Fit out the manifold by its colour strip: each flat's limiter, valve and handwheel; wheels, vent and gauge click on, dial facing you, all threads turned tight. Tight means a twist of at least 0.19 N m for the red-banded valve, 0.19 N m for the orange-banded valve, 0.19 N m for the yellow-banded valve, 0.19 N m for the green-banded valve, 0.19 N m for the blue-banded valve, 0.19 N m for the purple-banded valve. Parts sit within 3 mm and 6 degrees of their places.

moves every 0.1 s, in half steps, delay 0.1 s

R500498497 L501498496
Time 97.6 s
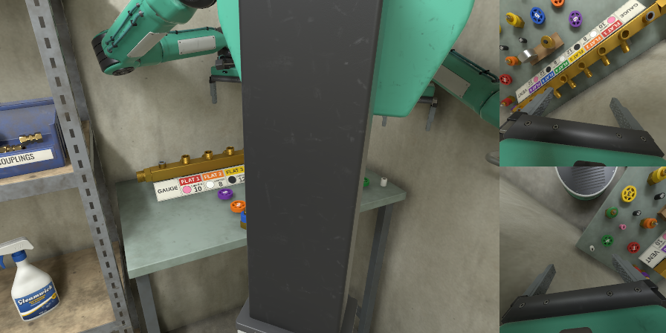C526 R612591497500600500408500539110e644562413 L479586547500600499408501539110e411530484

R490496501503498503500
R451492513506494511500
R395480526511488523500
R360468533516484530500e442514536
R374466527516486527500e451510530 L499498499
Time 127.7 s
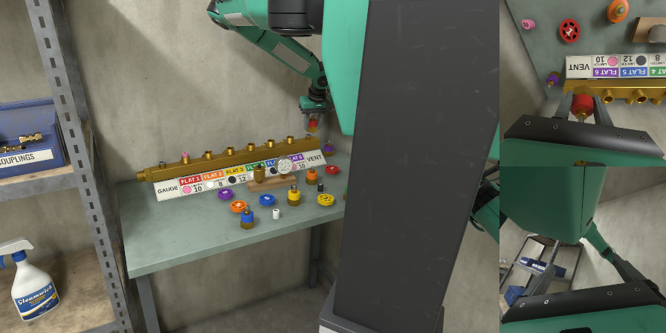C526 R577565418425440527558460571110e601581313 L551612555495596529402501481038e480506517

L398476466500482503500
L398482466501482501500
L398486466500482500500
L395488466500480500500
L397490468500482500500
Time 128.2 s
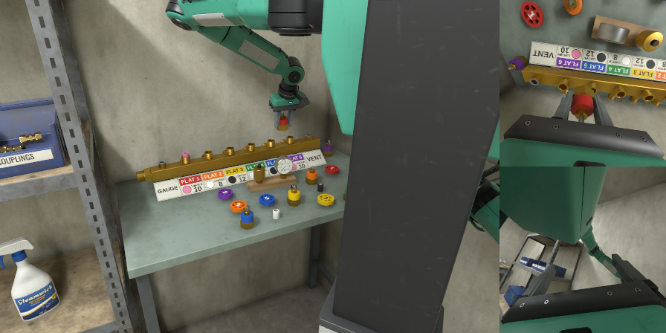C526 R577565418425440527558460571110e601581313 L522607547490596527406500465038e455504502

L395494466499482501500
L397496465499482501500
L397498465501482501500
L395500466501482501500
L397502465500482500500e454498418
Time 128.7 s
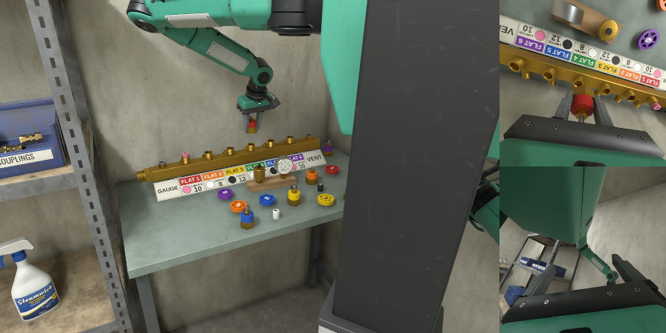C526 R577565418425440527558460571110e601581313 L494606539485596525414500449038e437503481

L397504465500480500500e459500417
L398506466500480500500e464502422
L398506466501482501500
L397510465500482503500
L398512466499482501500
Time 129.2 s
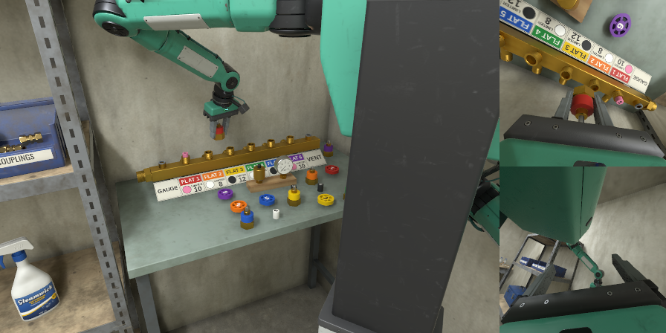C526 R577565418425440527558460571110e601582313 L465608531481596522424500435038e426503460

L408514471500484500500e487500451
L421514475501486501500e489498458
L439514479501488501500e494500475
L459514485500492500500
L480510492500496500500
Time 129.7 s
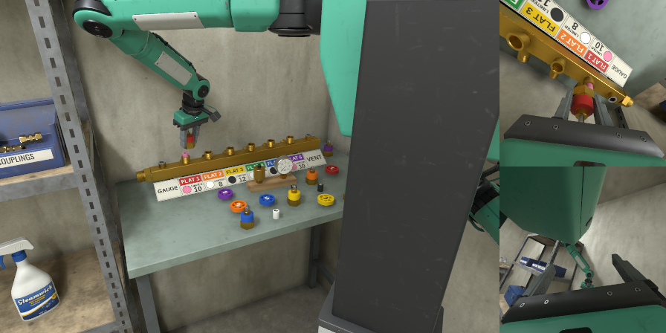C526 R577565418425440527558460571110e601582313 L442613524478596519434500425038e422502448

L494502497
hold
hold
hold
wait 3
L503512500e504494521
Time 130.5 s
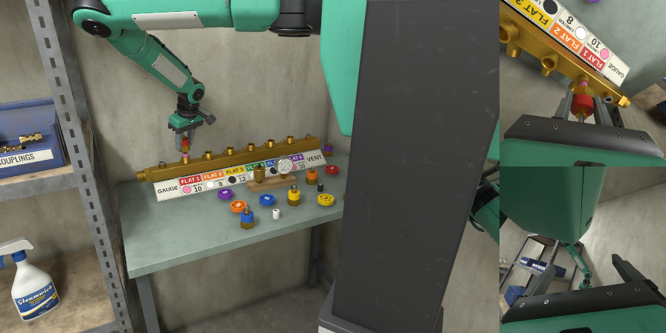C526 R577565418425440527558460571110e601582313 L439614523478596519436500423038e422502447

L504528501e509490542
L504528501e510494541
L503518500e507496530
L501512499e506498523
L501510496e506498523
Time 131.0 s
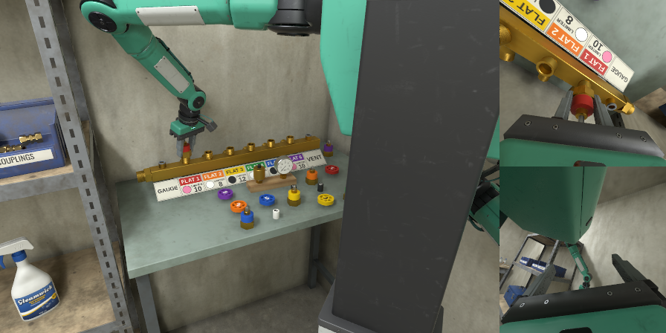C526 R577565418425440527558460571110e601581313 L439620523478596518436500423038e424500455

L501512496500500500500
hold
hold
hold
L501506493
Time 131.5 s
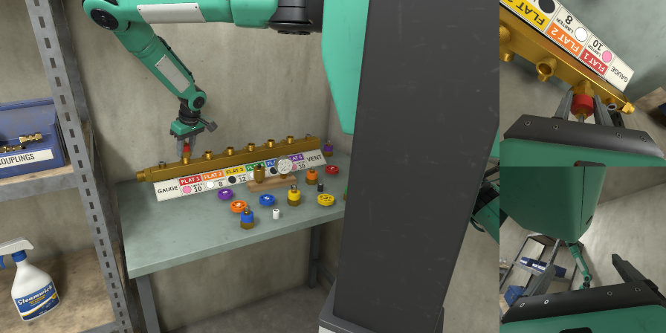C526 R577565418425440527558460571110e601581313 L439620523477596518436499423038e425499457

L501502493
hold
L501502493
L501506493
L501510493
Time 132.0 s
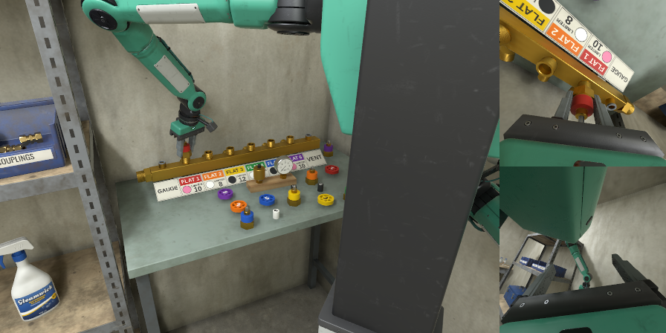C526 R577565418425440527558460571110e601581313 L439621523477596518436499423038e424499456

L501504499
hold
hold
hold
Re499502501 L501504499e506496517
L501514499e511498525
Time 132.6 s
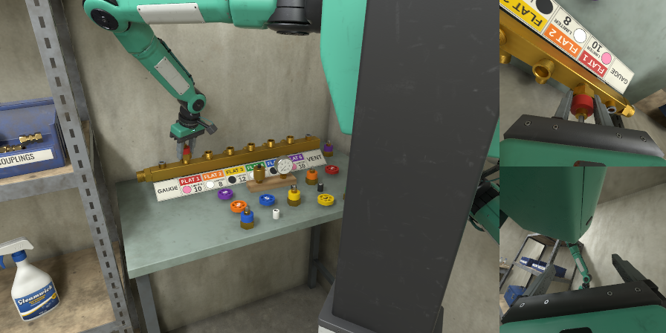C526 R577565418425440527558460571110e601581313 L439622523478596518436499423038e425500457

L503514497e510500524
L501506499e507500516
L500500497
hold
hold
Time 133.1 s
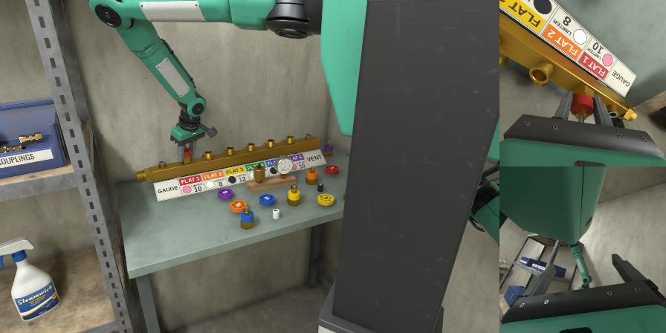C526 R577565418425440527558460571110e601582313 L440625523478596519436500423038e426499461

L501498499500500500500
hold
hold
hold
L501496499
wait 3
L501496499500500500514
L501498499
hold
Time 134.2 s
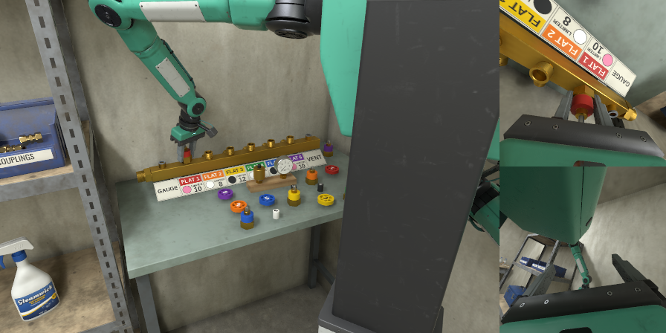C526 R577565418425440527558460571110e601582313 L440625523478596519436500423046e426499461

hold
hold
L501498496497500497500
L501502496491500492500
L500502497487498487500
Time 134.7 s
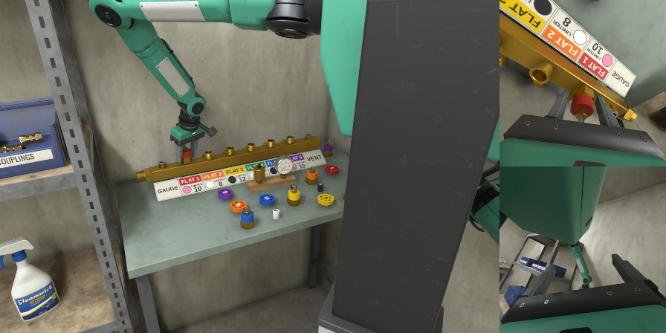C526 R577565418425440527558460571110e601582313 L440625523479596517436500423052e426499461

L501500499487500484500
L503498497487500484500
L501498496487500484500
L503498497487500484500
L503498497487500484500
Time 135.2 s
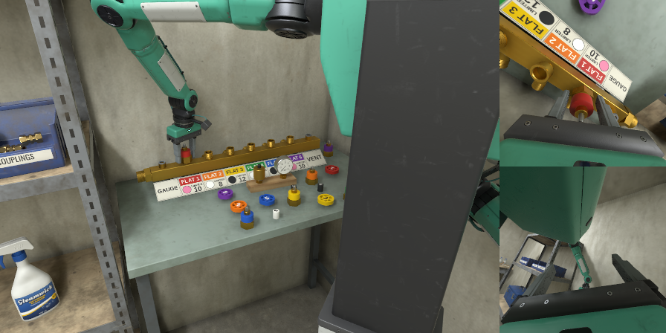C526 R577565418425440527558460571110e601582313 L439626522493600505436499423052e427499463

L503498497491500489500
hold
hold
L501496499500500500476
hold
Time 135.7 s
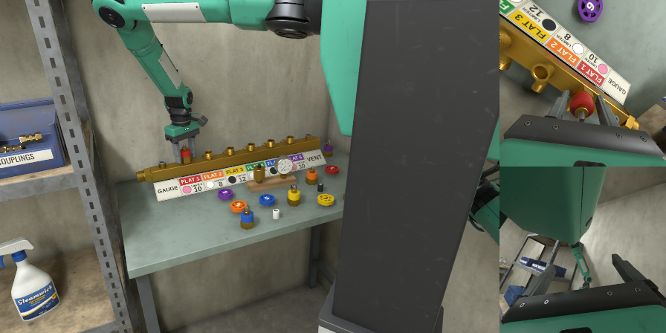C526 R577565418425440527558460571110e601582313 L440626522500600499436499423052e427499464

hold
hold
hold
L500498497500526500500
L500498497500568500500
L501498496499594501500
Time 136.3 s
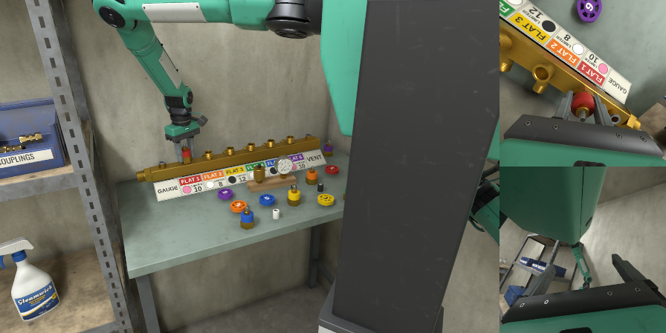C526 R577565418425440527558460571110e601582313 L440626522500600500430500428038e427499464

L501498496499600501500
L501498496499602501500e497504500
L501498496499602501500
L501498496499602501500
L501498496499602501500
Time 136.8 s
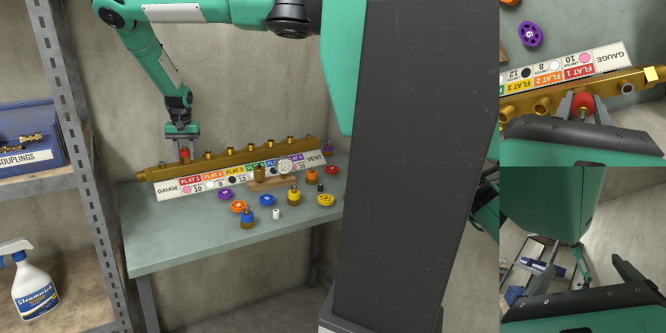C526 R577565418425440527558460571110e601582313 L440626522500600500400500502038e427499463

L501498496499604501500e499502501
L501498496499604501500
L501498496499602501500
L501498496499604501500
L501498496499604501500e499502501
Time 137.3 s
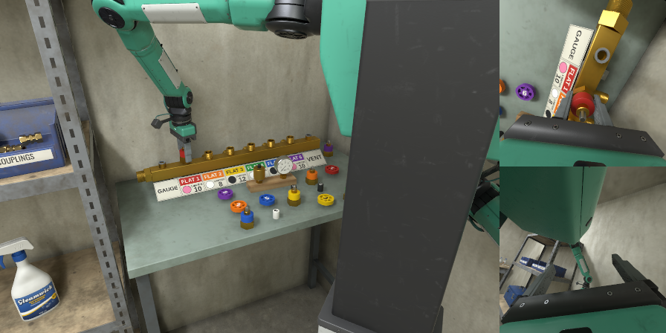C526 R577565418425440527558460571110e601582313 L440626522500600499452501588038e427499464

L501498496500602500500
L501498496500602500500
L503498494500602500500
L503498494500604500500e499504499
L503498494500604500500
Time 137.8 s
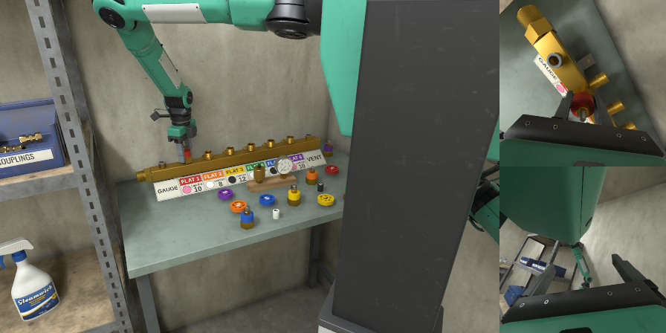C526 R577565418425440527558460571110e601582313 L440626523500600499544500590038e427499464

L503498494500602500500
L503498494500602500500
L503498494500576500500
L503498494500534500500
L503498494500510500500
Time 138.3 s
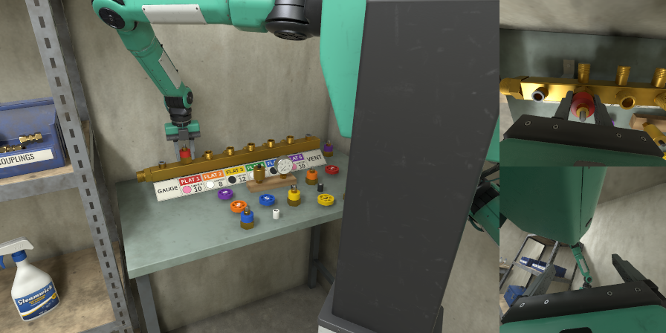C526 R577565418425440527558460571110e601582313 L440626523500600499597500523038e427500464

hold
L500496497
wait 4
L500498497500500500500
hold
hold
hold
L500498497500500500514
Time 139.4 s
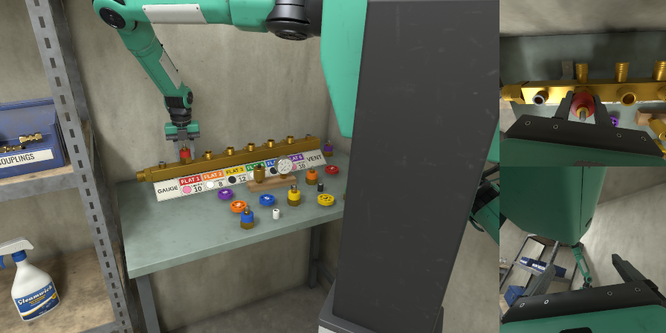C526 R577565418425440527558460571110e601582313 L440626523500600499598500518038e427500464

hold
hold
hold
L504496499500486500500
L503496497500444500500
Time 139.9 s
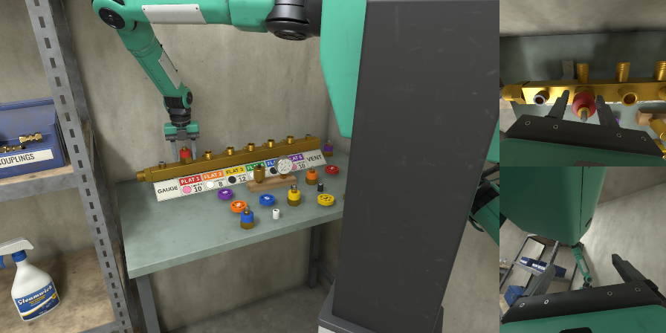C526 R577565418425440527558460571110e601582313 L439626522500600499598500518052e427500464

L501498496501408501500
L503498497501394501500
L503498497500392500500
L501498499500394500500
L501498499500392500500e497506500
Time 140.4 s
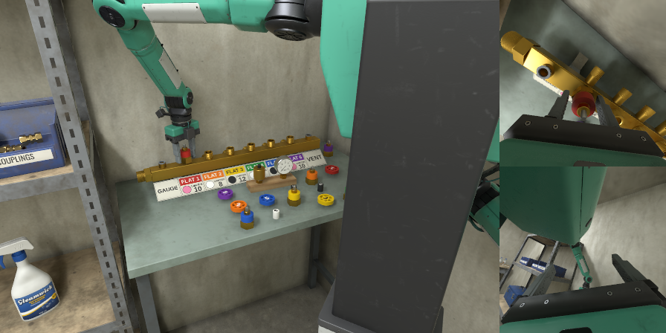C526 R577565418425440527558460571110e601582313 L440626522500600499558500582052e427499464

L501498499500394500500
L501496499500392500500
L501498496500392500500
L503498497501392501500
L501498499500394500500
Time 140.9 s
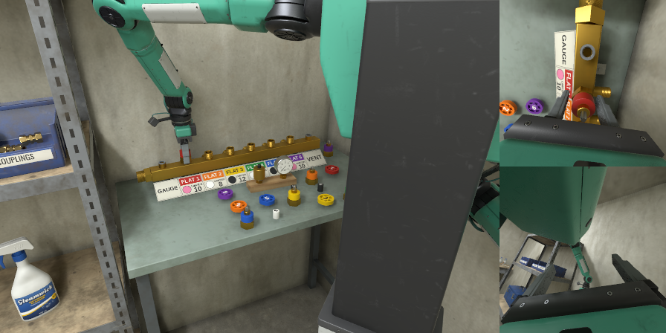C526 R577565418425440527558460571110e601582313 L440626522500600499461501592052e427499464

L501498499500392500500
L501498499500390500500e497506500
L501496499500392500500
L501496499500392500500
L500498497500392500500
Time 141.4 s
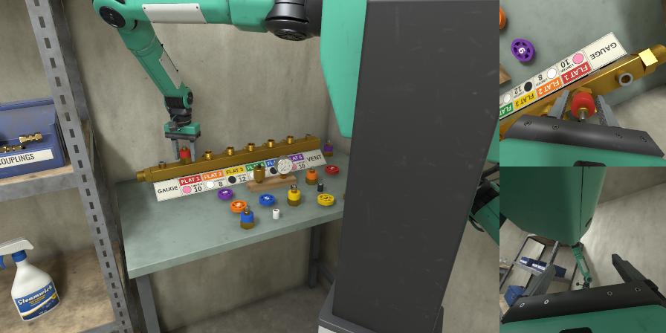C526 R577565418425440527558460571110e601582313 L440626522500600499401500517052e427499464

L501498499501392501500
L501498499501394501500
L503498497500392500500
L503498497500392500500e497502497
L501498499500392500500
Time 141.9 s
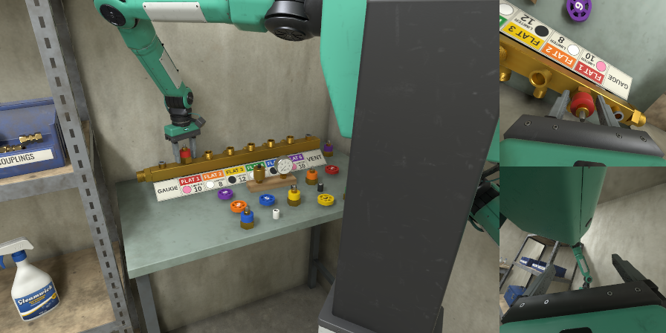C526 R577565418425440527558460571110e601582313 L440626522500600499433499426052e428498465

L501496499500392500500
L500498497500394500500
L501498499501392501500
L501496499501392501500
L501496499501404501500
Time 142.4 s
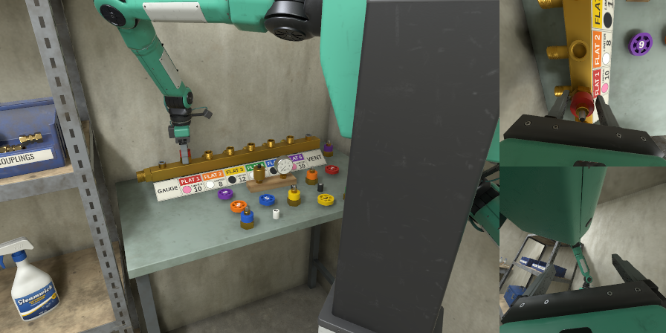C526 R577565418425440527558460571110e601582313 L440626522500600499526499404052e428498465

L501498499500446500500e497504497
hold
hold
hold
L501496499501500501476
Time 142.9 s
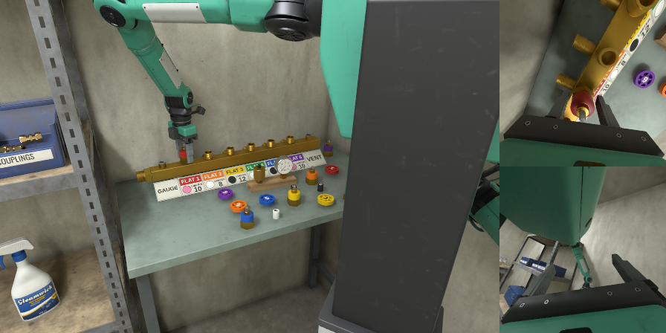C526 R577565418425440527558460571110e601582313 L440626522500600499566499425052e428499465

hold
hold
L503498497
L503498497500514500500
L503498497499554499500
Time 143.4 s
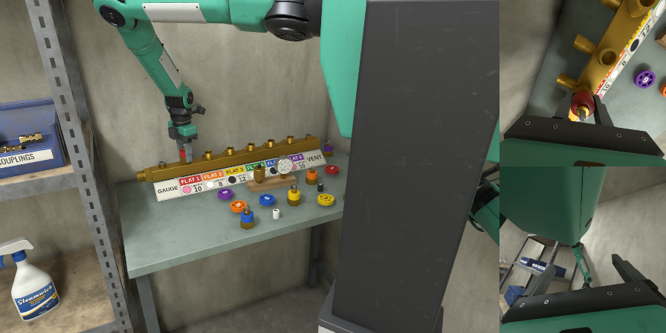C526 R577565418425440527558460571110e601582313 L440626522499600499565500424038e428499464

L503498497499590499500
L503498497499606499500
L503498497499608499500
L503498497499608499500
L503498497499608499500
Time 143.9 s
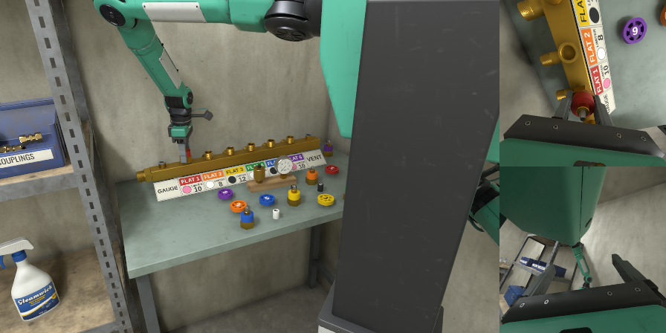C526 R577565418425440527558460571110e601582313 L440626522500600500495500400038e428498465

L503498494497608500500e499506501
L503498494497608500500
L503498494497608500500
L503498494497608500500
L503498494499608501500
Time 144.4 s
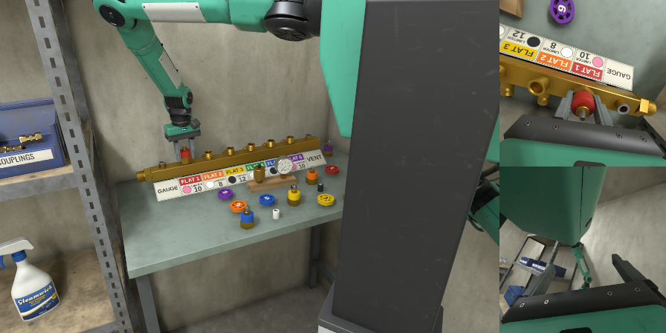C526 R577565418425440527558460571110e601582313 L440626523500600500408500460038e428498464

L503498494499608501500e499506501
L501498496499608501500
L500498494499606501500
L500498494499608501500
L500498494499608501500
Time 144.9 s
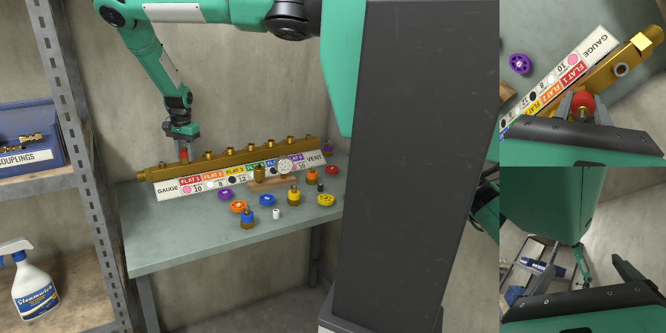C526 R577565418425440527558460571110e601582313 L440626523501600500417501556038e428499464

L500498494500608503500e497506500
L500498494500608503500
L500498494500608503500
L499500496500608503500
L499500496501608501500
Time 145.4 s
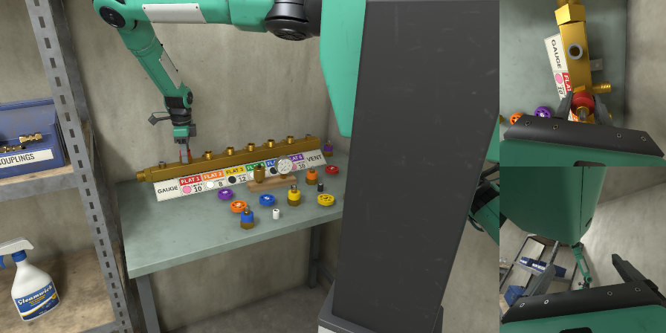C526 R577565418425440527558460571110e601582313 L440626522501600499503501600038e427499464

L500500497501608501500e497506500
L500498497501608501500
L500498497501608501500
L500498497501608501500
L500498497500594500500
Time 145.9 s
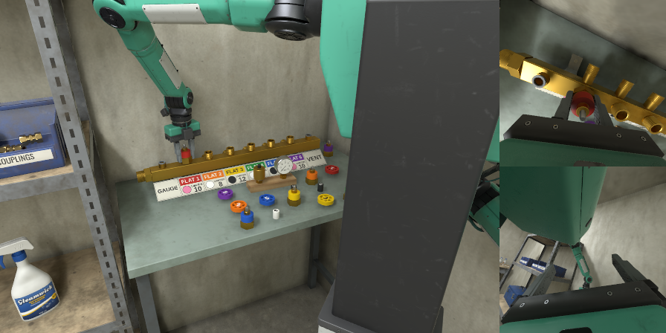C526 R577565418425440527558460571110e601582313 L440626522500600499586501551038e427499464

L500498497500554500500
L500498497500518500500
hold
hold
L500498497500500500514
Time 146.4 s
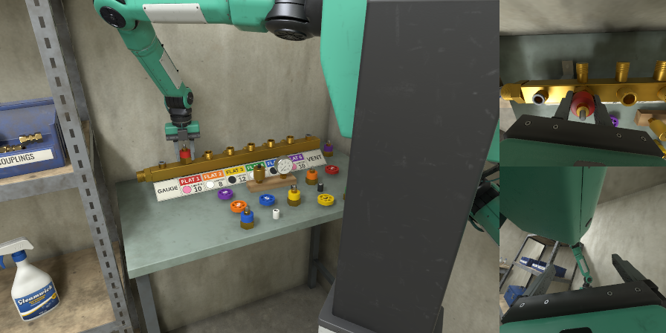C526 R577565418425440527558460571110e601582313 L440626522500600499598500519038e428499464

hold
L501498499
hold
L504498499501486501500
L503498497501446501500
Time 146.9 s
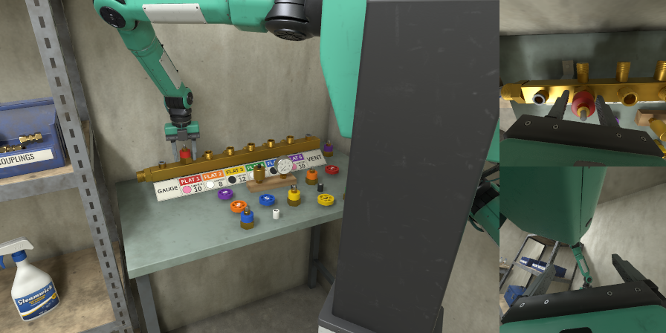C526 R577565418425440527558460571110e601582313 L440626522500600499598500520052e428499464

L501498499501410499500e499502499
L501498499501394499500
L501496499500394500500
L501496499499392501500
L501498499500392500500
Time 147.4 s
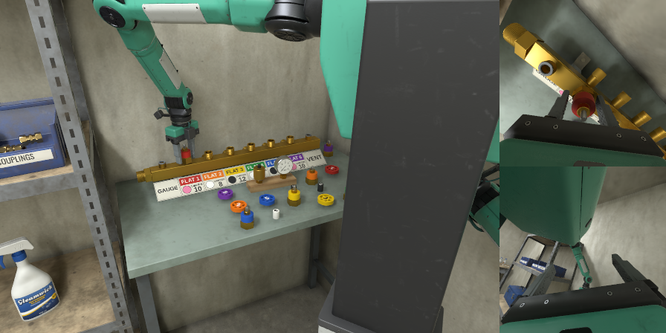C526 R577565418425440527558460571110e601583313 L440626522500600499549501587052e428499464

L501498499501392501500e497502497
L500498497501392501500
L503498497500392500500
L503498497500392500500
L501498499500392500500
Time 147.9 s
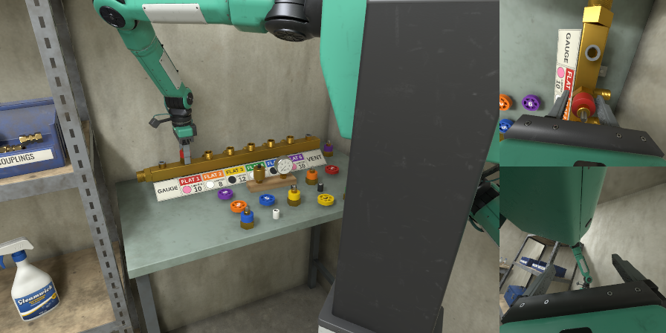C526 R577565418425440527558460571110e601583313 L440626522500600499453501588052e428499464

L501498499500392500500
L501496499500392500500e497502497
L500496497500392500500
L501498499501392501500
L503498497501392501500
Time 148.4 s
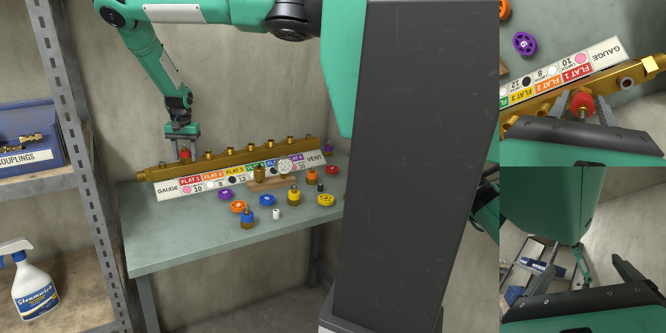C526 R577565418425440527558460571110e601583313 L440626522500600499401500517052e428499464

L503498497500392500500
L501498499500392500500
L501498499500394500500e499502499
L501496499501392499500
L501496499501392501500
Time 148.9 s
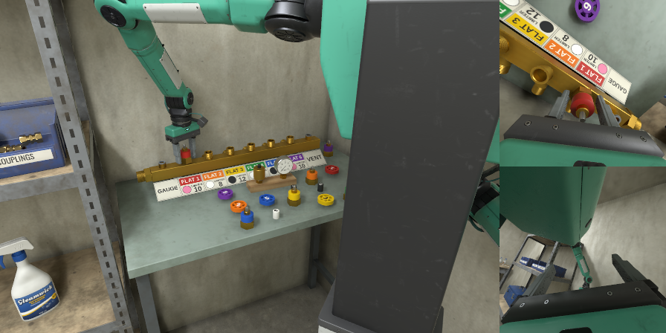C526 R577565418425440527558460571110e601583313 L440626522500600499441499419052e428499465

L500498497501392501500
L501498499500392500500
L501498499500392500500
L501498499500394500500e497502497
L501498499501408501500
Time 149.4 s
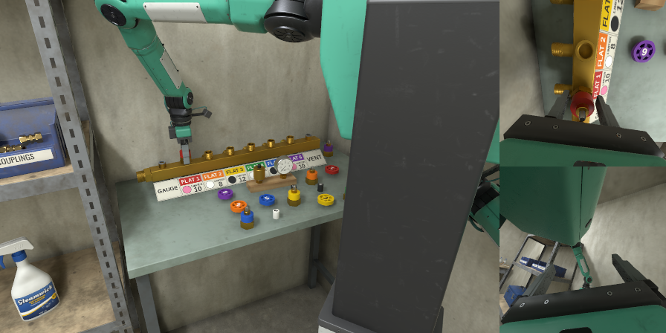C526 R577565418425440527558460571110e601583313 L440626522500600499537499407052e428498466

L501496499501446501500
L501498496
hold
L501498499500500500500
L501498499500500500476
hold
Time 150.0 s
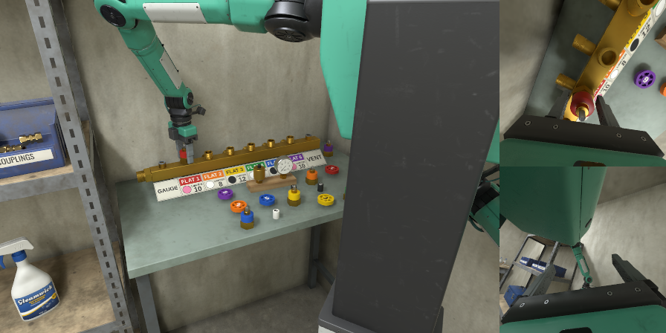C526 R577565418425440527558460571110e601583313 L440626522500600499566500425052e428499465

hold
hold
L503496497500514500500
L503496497500554500500
L503498497500590500500
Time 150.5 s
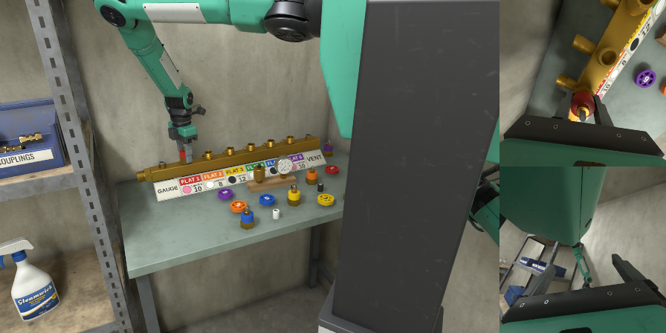C526 R577565418425440527558460571110e601583313 L440626522500600499563500422038e428499465

L503498497500604500500
L503498497499608499500
L503498497499608499500
L504498496499608499500e497504497
L504498496499608499500
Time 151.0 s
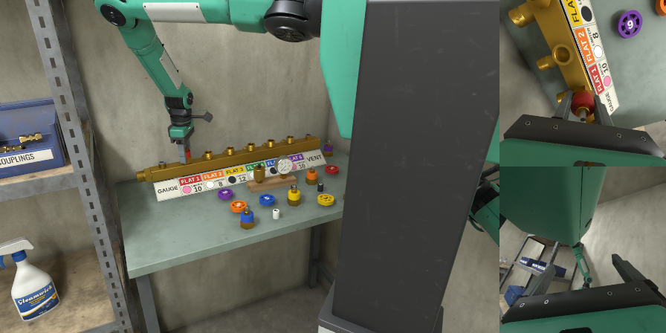C526 R577565418425440527558460571110e601583313 L440627522500600500475500403038e428498465

L503498494497608500500
L503498494497608500500
L503498494497608500500
L503498494499608501500
Re499498501 L503498494499608501500e499506499
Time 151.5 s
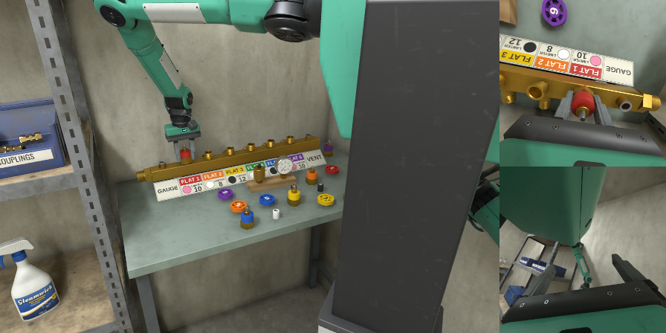C526 R577565418425440527558460571110e601583313 L440627523500600500405500469038e428499465

L503498494499606501500
L501498496499608501500
L500498494499608501500
L500498494499608501500
L500498494499608501500
